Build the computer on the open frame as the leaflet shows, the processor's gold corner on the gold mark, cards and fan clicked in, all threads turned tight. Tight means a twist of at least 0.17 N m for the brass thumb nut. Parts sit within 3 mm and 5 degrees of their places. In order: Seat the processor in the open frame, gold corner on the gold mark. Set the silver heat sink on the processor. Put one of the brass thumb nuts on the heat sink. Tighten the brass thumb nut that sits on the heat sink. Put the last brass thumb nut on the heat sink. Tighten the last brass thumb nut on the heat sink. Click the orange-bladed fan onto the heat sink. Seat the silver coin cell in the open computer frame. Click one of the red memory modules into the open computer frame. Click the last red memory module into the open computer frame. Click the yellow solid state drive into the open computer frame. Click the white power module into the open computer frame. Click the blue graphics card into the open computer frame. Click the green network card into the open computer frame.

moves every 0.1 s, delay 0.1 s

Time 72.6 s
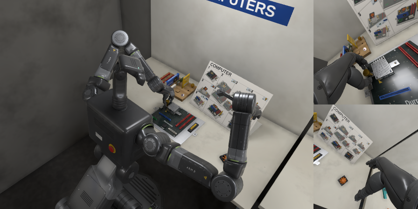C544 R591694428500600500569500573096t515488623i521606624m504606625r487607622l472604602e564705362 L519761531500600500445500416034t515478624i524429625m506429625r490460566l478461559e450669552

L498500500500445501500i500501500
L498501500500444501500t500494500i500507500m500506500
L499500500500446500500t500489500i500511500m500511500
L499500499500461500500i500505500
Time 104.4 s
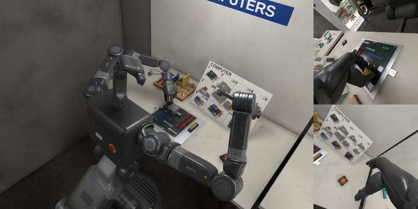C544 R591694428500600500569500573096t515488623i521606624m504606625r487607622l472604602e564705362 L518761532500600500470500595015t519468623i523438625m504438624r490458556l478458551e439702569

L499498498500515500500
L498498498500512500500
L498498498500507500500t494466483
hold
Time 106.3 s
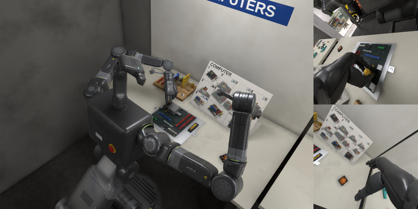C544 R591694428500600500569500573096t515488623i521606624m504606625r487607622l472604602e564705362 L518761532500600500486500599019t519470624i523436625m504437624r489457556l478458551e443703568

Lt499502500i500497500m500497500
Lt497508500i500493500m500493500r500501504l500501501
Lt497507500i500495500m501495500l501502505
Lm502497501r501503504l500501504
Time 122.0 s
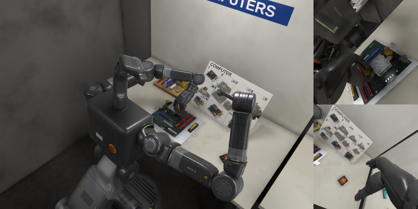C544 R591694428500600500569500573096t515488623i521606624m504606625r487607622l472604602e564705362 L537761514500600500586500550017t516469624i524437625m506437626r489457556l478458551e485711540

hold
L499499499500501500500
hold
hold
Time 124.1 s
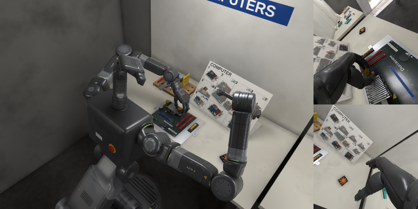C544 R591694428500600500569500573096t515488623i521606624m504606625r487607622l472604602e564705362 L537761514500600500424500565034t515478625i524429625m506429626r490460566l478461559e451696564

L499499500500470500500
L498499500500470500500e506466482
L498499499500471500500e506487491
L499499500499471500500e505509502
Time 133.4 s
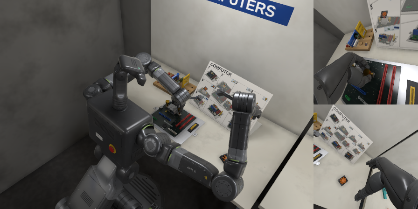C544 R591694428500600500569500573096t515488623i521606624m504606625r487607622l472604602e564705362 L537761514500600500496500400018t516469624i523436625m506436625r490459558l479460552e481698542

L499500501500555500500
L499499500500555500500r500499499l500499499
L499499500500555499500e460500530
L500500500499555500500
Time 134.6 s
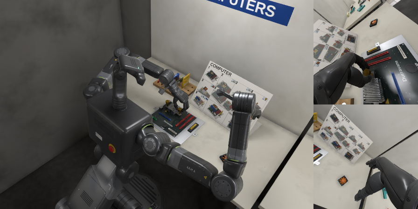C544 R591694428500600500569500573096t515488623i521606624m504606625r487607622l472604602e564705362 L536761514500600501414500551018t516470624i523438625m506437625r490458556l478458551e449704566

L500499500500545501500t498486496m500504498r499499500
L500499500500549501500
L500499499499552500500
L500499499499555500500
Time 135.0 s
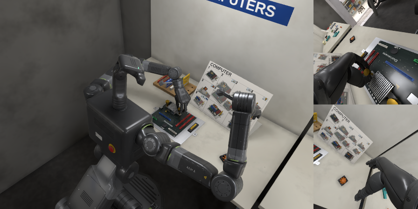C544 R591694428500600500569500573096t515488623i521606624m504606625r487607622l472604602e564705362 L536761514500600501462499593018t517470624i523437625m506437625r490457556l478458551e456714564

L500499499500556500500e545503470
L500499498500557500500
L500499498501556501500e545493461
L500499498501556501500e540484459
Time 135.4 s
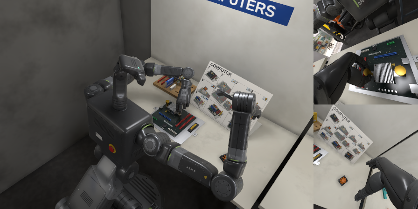C544 R591694428500600500569500573096t515488623i521606624m504606625r487607622l472604602e564705362 L536761515501600499538500592018t517469624i523437625m506437625r490457556l478458551e472717553

L499499498501556501500e535481460
L499498498501546501500e525484468
L499498498501526501500t497488497
hold
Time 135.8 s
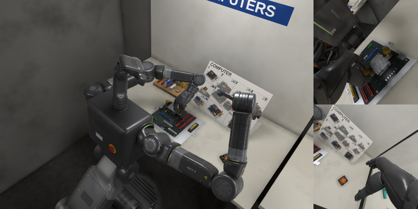C544 R591695428500600500569500573096t515488623i521606624m504606625r487607622l472604602e564705362 L537761514500600500588500547018t517469624i523436625m506436625r490457556l478458551e486711539

L498499499500502500500
hold
hold
Lt498491497i500505498m500505499
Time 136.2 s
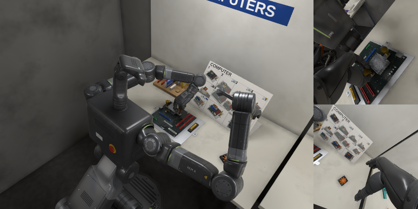C544 R591694428500600500569500573096t515488623i521606624m504606625r487607622l472604602e564705362 L537761515501600499590500544018t516469624i523436625m506436625r490457556l478458551e486710538

L499499498501499501500t499497499i500502499m500502499
Lt500501500i500499500m500499500
L499499498500495500500t500501500i499499500
L498499498500477500500t500502500i499498500m500498500
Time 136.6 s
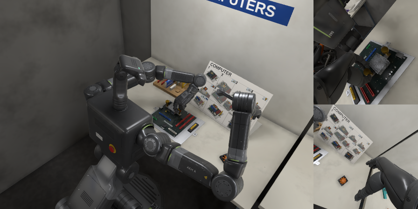C544 R591694428500600500569500573096t515488623i521606624m504606625r487607622l472604602e564705362 L537761514500600500589500546020t516470624i524435625m506434625r490457556l478458551e487710538

L498499499500458500500t500502500i500498500m500498500e480503525
L498499501500447500500t499505500i500495500m500495500r500500501l500500501
L497498501500445500500t499506500r500501502l500501503e464501537
L497498500499444500500r500502506l501503504
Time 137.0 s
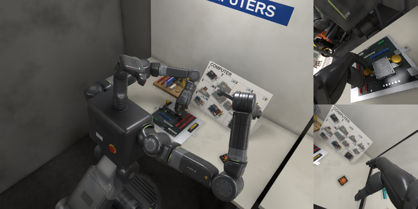C544 R591694428500600500569500573096t515488623i521606624m504606625r487607622l472604602e564705362 L537761514501600500549499587028t515474624i523430625m506431625r490457557l478458551e479712547

L498498500499444500500r500501504l501501504e457496534
L499499500499445500500l501500502
L499499500500445500500r500500502l500500502e460484523
L498498499500448500500
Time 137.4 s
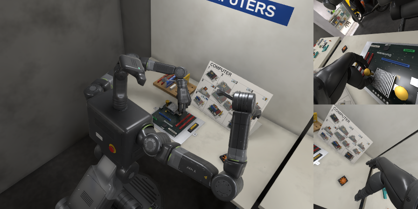C544 R591694428500600500569500573096t515488623i521606624m504606625r487607622l472604602e564705362 L537761514500600500474500597034t515478624i523429625m506429625r490459561l478460555e462711560

L498498499499451499500r500500502l500500502e473463508
L498499499499457499500r500500502
L498498500499464499500r500500502l501500502e492456493
L499499500499468500500
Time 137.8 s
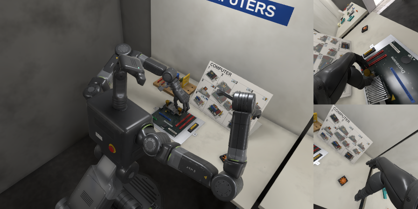C544 R591694428500600500569500573096t515488623i521606624m504606625r487607622l472604602e564705362 L537761514500600500420500560034t515478624i523429625m506429625r490459564l478460558e451697564

L499499500500469500500r500501501
L498499499500470500500r500501501l500500501e506475487
L498499499500469500500e504496497
L499499500500469500500e506515504
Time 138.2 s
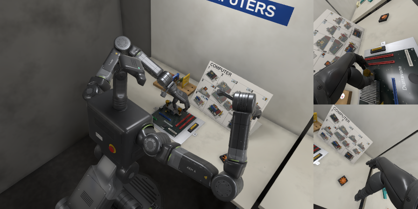C544 R591694428500600500569500573096t515488623i521606624m504606625r487607622l472604602e564705362 L536761514500600500402500522034t515478624i523429625m506429625r490460566l478461559e451682559

Re501501500 L500499501500465500500e512522503
L500499501500455500500
L500498500500447500500
L500499499500445500500
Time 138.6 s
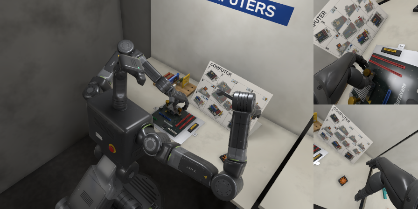C544 R591694429500600500569500573096t515488623i521606624m504606625r487607622l472604602e564705362 L536761514500600500406500467034t515478624i523429625m506429625r490460566l478461559e456688559

L500499499500444500500e542496469
L499500500500444500500
L498499501501444500500
L498499500500444501500e535524474
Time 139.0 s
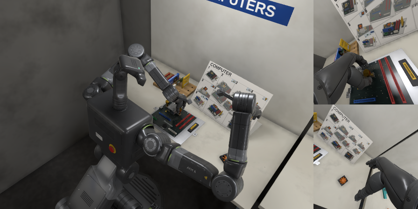C544 R591694428500600500569500573096t515488623i521606624m504606625r487607622l472604602e564705362 L537761514501600499457500410034t515478624i523429625m506429625r490460566l478461559e472688548

L499499500500445501500t500495500i500505500m500504500e531537479
L498500500499445501500t500490500i500510500m500510500
L498500500500455501500t500497500i500501500m500501500
L498499499501476500500t501493499i500503499m500503499r500500498l501500499
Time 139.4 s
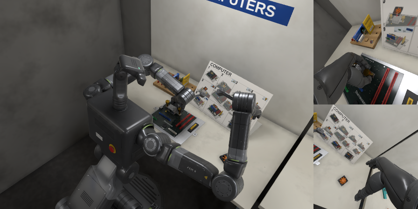C544 R591694428500600500569500573096t515488623i521606624m504606625r487607622l472604602e564705362 L537761514501600499532499405021t515472624i523435625m506435625r490460566l478461559e484699539

L498499499500493500500t501489497i500504499m500505498r500500497l501500497
L498499500t501487497i499507499m500507498
L499499501500511500500r500500497l501500497
L499499500500532500500i499506498m500506498r500500497e491488509
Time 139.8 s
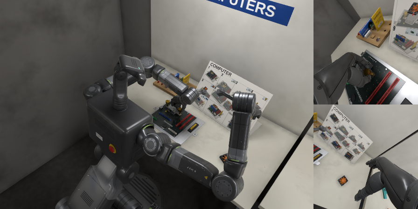C544 R591694428500600500569500573096t515488623i521606624m504606625r487607622l472604602e564705362 L537761514500600500543500410018t515469624i523436625m506436625r490460563l479461557e486701537

L499500500500548500500l501499498e482492521
L499499501500555500500t501488496r500499497l500500498
L499499501500555500500t501487496l500500498
L499499501500555499500
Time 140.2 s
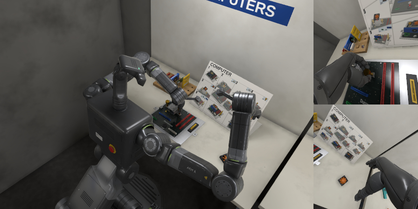C544 R591694428500600500569500573096t515488623i521606624m504606625r487607622l472604602e565705362 L536761514500600500478500402018t515469624i523437625m507436625r490460559l479460554e479699544

L499499500500554499500r500499498l500499498
L500499500500554500500
L500499500500555500500e459504528
L500499500499556500500r500499499l500499499
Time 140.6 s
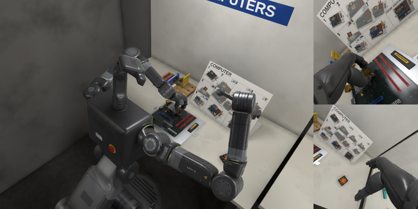C544 R591694428500600500569500573096t515488623i521606624m504606625r487607622l472604602e564705362 L536761514499600500416500445018t515469624i523437625m507436625r490459557l478459552e465698557

L500499500499552499500e467506518
L500499500499547499500
L500499500499542499500
L500499500499540499500
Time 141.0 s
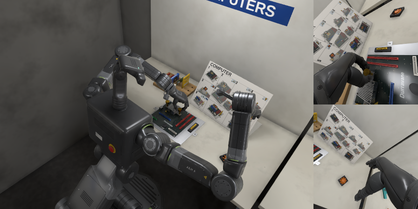C544 R591694428500600500569500573096t515488623i521606624m504606625r487607622l472604602e564706362 L536761514500600500401500513018t515470624i523437625m507436625r490458557l478459551e451700565

L501499500500538499500
L501499500500538500500e505528501
L501499499500542500500e513543497
L500499499499547501500
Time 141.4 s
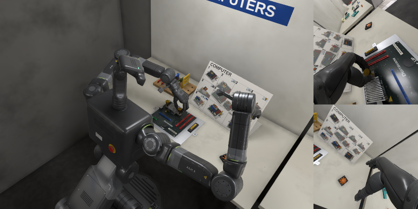C544 R591694428500600500569500573096t515488623i521606624m504606625r487607622l472604602e564705362 L536761514500600501422500563018t517470624i523437625m507437624r490458556l478459551e449707566

L500499499499550501500
L500499499499553501500
L500499499499555500500t498486496r499499499e543504474
L500499498499556500500
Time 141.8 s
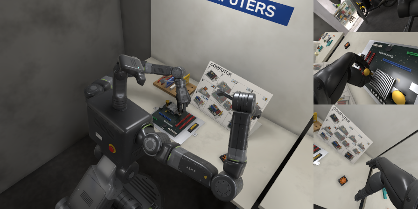C544 R591694428500600500569500573096t515488623i521606624m504606625r487607622l472604602e564705362 L536761514501600501482500598018t517470624i523437625m507437624r490458556l478459551e460719561

L499499498500556501500e546493465
L499499498500556501500
L499499498501557501500e540479460
L499498498501557501500e534473460
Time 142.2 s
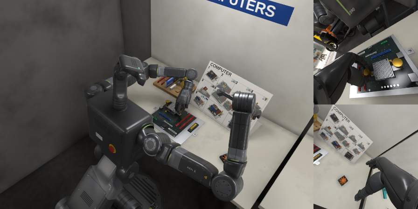C544 R591695428500600500569500573096t515488623i521606624m504606625r487607622l472604602e565706362 L537761514501600500557500582018t517469624i524436625m507437625r489457556l478458551e477717549

L499498498501544501500t497487496
L498498499500523501500
L498498499
hold
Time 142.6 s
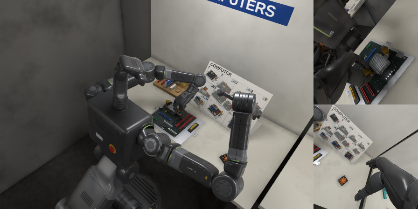C544 R591694428500600500569500573096t515488623i521606624m504606625r487607622l472604602e565705362 L537761514501600500589499545018t516469624i524436625m507436625r489457556l478458551e486711538

hold
Lt498491497i500504499m499505498
Lt499497500i500501500m500502500
L499499498500499500500t500501500i500499500m500499500
L499499499500495500500t500501500i500499500m500498500
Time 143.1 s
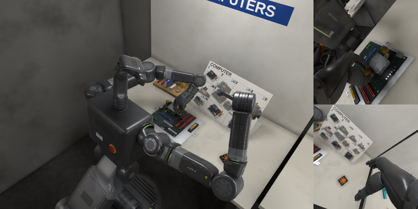C544 R591694428500600500569500573096t515488623i521606624m504606625r487607622l472604602e565705362 L537761514500600500589500545019t516470624i524435625m506436625r489457556l478458551e486711538

L498499499500478500500t500501500i500498500m500498500e492500511
L498499500500458500500t500502500i500498500m500497500
L498499501500447500500t500505500i500495500m500495500r500501501l500501501e471503534
L498499501499445500500t500506500i500496500r500501502
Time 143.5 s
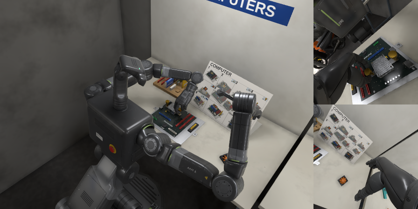C544 R591694428500600500569500573096t515488623i521606624m504606625r487607622l472604602e564705362 L537761514500600501565499576025t516472624i524433625m506433625r489457556l478458551e483711543

L498498501499445500500r500502506l501502505e460499536
L498498500499444500500t499502500r500501504l501501504
L498498500500444500500l501502503e457490529
L498499500500445499500r500500502l501501503
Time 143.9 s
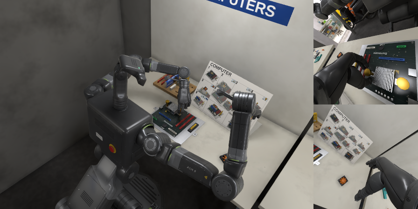C544 R591694428500600500569500573096t515488623i521606624m504606625r487607622l472604602e565705362 L537761514500600501493499600033t515477624i524429625m506429625r490459561l478461555e467711557

L499499500499447499500e464476517
L498499500499452499500r500500502e473464508
L499499500499458499500r500500502l500500501
L499498500499465499500r500500502l500500501e492457493
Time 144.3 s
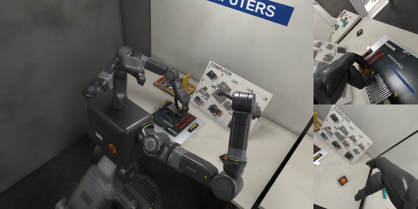C544 R591694428500600500569500573096t515488623i521606624m504606625r487607622l472604602e564705362 L537761514500600501429499570033t515478624i524429625m506429625r490459563l479462558e452701564

L498499499499469500500r500500502
L498498500500470500500l500499501
L498500500500470500500e507471484
L499499500500470500500e507493493
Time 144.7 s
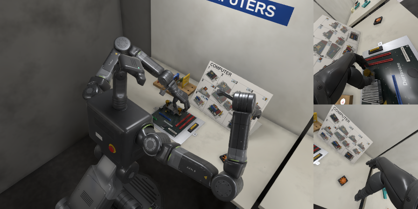C544 R591694428500600500569500573096t515488623i521606624m504606625r487607622l472604602e564705362 L536761514500600500406500533033t515478624i524429625m506429625r490459565l478461559e451684560

L499499500500469500500e505513504
L500498500500467500500e510522505
L500499501500458500500
L500499500500449500500
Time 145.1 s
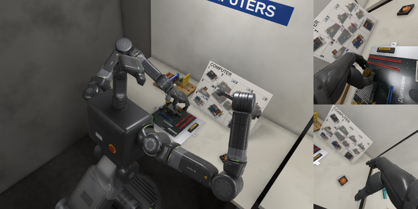C544 R591694428500600500569500573096t515488623i521606624m504606625r487607622l472604602e564705362 L536761514500600500401500488033t515478624i524429625m506429625r490459566l478461559e453685559

L500498499500445499500
L499499499500444500500
L499499500500445500500e541500466
L499499501500445500500
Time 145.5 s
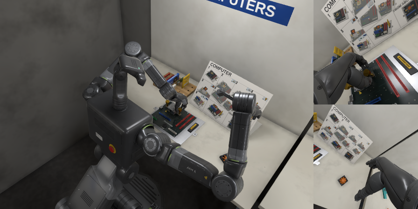C544 R591694428500600500569500573096t515488623i521606624m504606625r487607622l472604602e564705362 L537761514500600499437500422033t515478624i524429625m506429625r490459566l478461559e467686551

L499499500500445500500e535517472
L498500499500444501500t500496500i500503500m500503500e532540481
L498500500500444501500t500490500i500509500m500509500e528545483
L498500501500451501500t500498500i499500500m500501500e521528482
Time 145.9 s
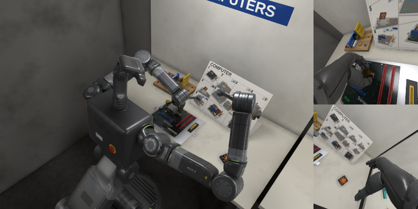C544 R591694428500600500569500573096t515488623i521606624m504606625r487607622l472604602e565705362 L537761514501600500510500400029t515475624i524431625m506431625r490459566l478461559e481694541

L498500500500471501500t501493498i499503499m500503499r500500499l501500499
Lt501488497i499505499m500505498r500500497l501500497
L498499500500500500500t501486496i499508498m500507498
L499499501500508500500r500500497l501500497
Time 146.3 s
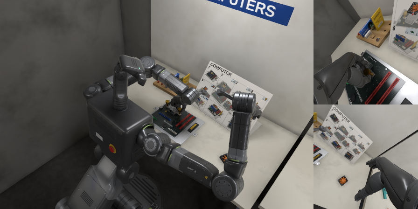C544 R591694428500600500569500573096t515488623i521606624m504606625r487607622l472604602e565705362 L537761514500600500544500410019t515469624i523435625m507435624r490459564l479461557e486701537

L499499501500527500500r500500497
L499499500500545499500i500505499l501499498
L499499501500554499500r500500497l500500498e477484523
L499499501500556500500l500500498
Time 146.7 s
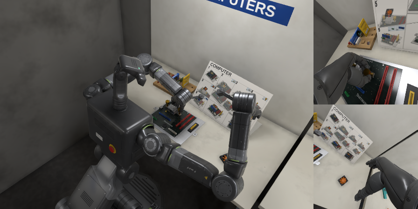C544 R591694428500600500569500573096t515488623i521606624m504606625r487607622l472604602e565705362 L537761514500600500501500400018t515469623i523436625m507435624r490459561l479460555e483699541

L499499501500555500500
L499499501500555500500i499504499r500499498l500499498
L500499501500554500500
L500499501499554500500
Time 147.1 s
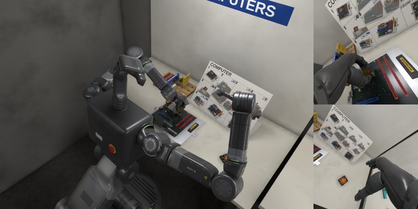C544 R591694428500600500569500573096t515488623i521606624m504606625r487607622l472604602e564705362 L536761514500600501430500428018t516469624i524437625m506436624r490459558l479460552e469695553

L500499500499555499500t501487497r500499498l500499499e460509526
L500499500499554499500
L500499500499548499500
L501499500499543499500
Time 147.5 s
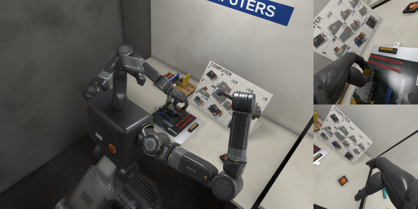C544 R591694428500600500569500573096t515488623i521606624m504606625r487607622l472604602e565705362 L536761514499600501400499495018t516469624i523437625m506436624r490458556l478459551e454698563

L501499500499540499500
L501499500499538500500
L501499500499538500500t497487496r500499500
L500499500500540500500
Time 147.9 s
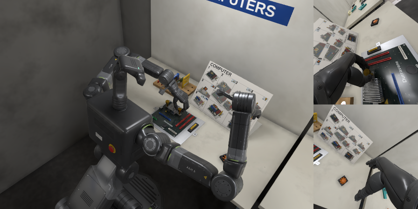C544 R591694428500600500569500573096t515488623i521606624m504606625r487607622l472604602e564705362 L536761514500600500413500549018t518470624i523437625m506437624r490458556l478459551e449703566

L500499500500543500500
L501499499499546500500
L501499499499551500500t495488496m500503499
L500499499499554500500e541512476
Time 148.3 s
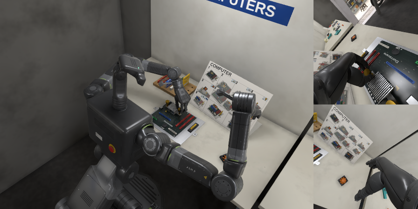C544 R591694428500600500569500573096t515488623i521606624m504606625r487607622l472604602e564706362 L536761514500600501457500590017t520469624i523437625m506437624r490457556l478459551e455713564

L500499499500556500500t491488496
L500499499500556500500
L500499498500557501500e547497461
L499499498500557501500t490489496e542486460
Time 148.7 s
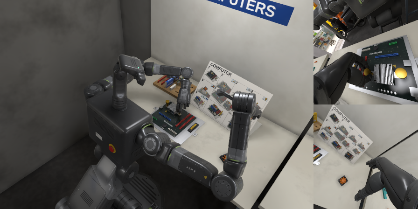C544 R591695428500600500569500573096t515488623i521606624m504606625r487607622l472604602e564705362 L537761515501600500533499595017t519468624i523436625m506437624r490457556l478459551e471717554

L498499498501556501500e537482460
L497498499501551501500t496489496i499508498m500501500e528484465
L496498501501532501500t502490497i499509497
L497498502501513501500
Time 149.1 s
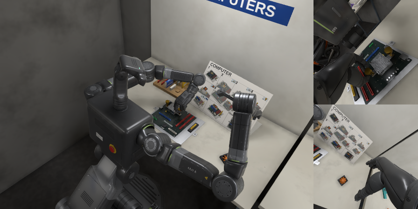C544 R592695428500600500569500573096t515488623i521606624m504606625r487607622l472604602e564705362 L537761513501600500588500548014t509466622i523435625m506439624r490457556l478459551e485711540

Lt504490498i499509498m500501500
hold
L498499500500500500500t506489498
hold
hold
